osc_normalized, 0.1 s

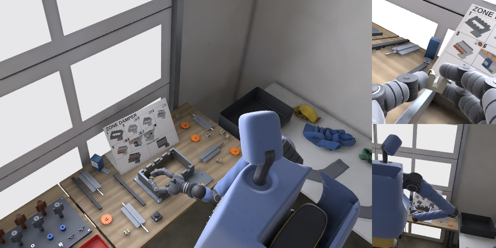R 637 -129 124, 95 26 -17, 30 -91 28, 13, tips 0 -18 175, 15 16 177, -15 18 178. Base. Camera -164 689 1736, 42 -55 -72, -76 -64 5

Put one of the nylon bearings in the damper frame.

[0.002, -0.001, -0.032, 0.015, -0.007, -0.021, 1.00, 0.000, 0.000, 0.000, 0.000, 0.000, 0.000, 0.000, 0.000, 0.000, 0.000, 0.000, 0.000]
